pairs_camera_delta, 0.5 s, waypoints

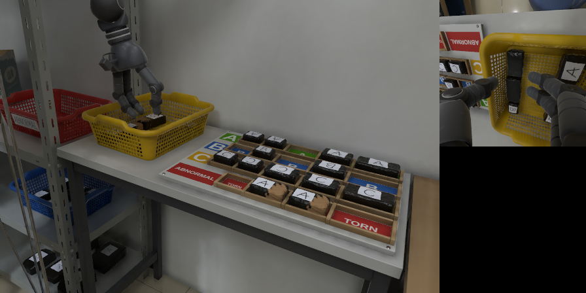R -200 -103 923, 26 88 39, -83 -1 56, 52, tips 0 -38 177, 15 37 178, -15 37 178. Base. Camera 398, 5 -92 -39

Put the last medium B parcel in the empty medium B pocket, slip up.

position x=+3 y=+81 z=+32 rotation rx=+0.3 ry=+0.3 rz=-0.6 grip=+1 thumb thumb_x=+0 thumb_y=+0 thumb_z=+0 index index_x=+0 index_y=+0 index_z=+0 middle middle_x=+0 middle_y=+0 middle_z=+0 | base forward=+0 left=+0 turn_left=+0.0
